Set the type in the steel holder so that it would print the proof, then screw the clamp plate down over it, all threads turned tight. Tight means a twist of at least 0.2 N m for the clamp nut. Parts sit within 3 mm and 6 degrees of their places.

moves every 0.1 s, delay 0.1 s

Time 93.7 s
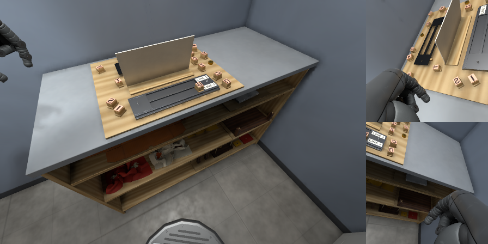C551 R604545302494600494490505599025t515519625i515574625m506543574r490540566l478539560e635554237 L409541319500600500472500404026t515481625i515426626m506456574r490460566l479461560e365544251 E507542

B504497504
B512492511
B522486521
B531481530
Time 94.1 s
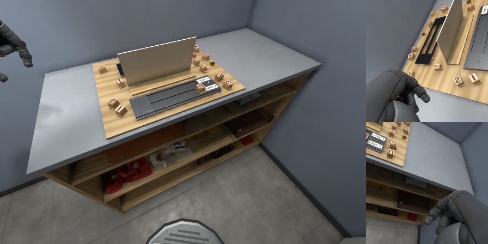C551 R605544303494600495490504599025t515519625i515574625m506543574r490540566l478539560e636554236 L409541319500600500472500404026t515481625i515426626m506456574r490460566l479461560e366544252 E507542

B540475538
B547471544
B551469548
B554468551
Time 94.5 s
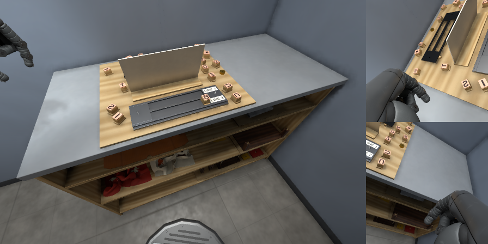C551 R604545303494600494490505599025t515519625i515574625m506543574r490540566l478539560e635554237 L409541320500600500472500404026t515481625i515426626m506456574r490460566l479461560e365544251 E507542

B556467553
B556467553
B552469550
B549471546
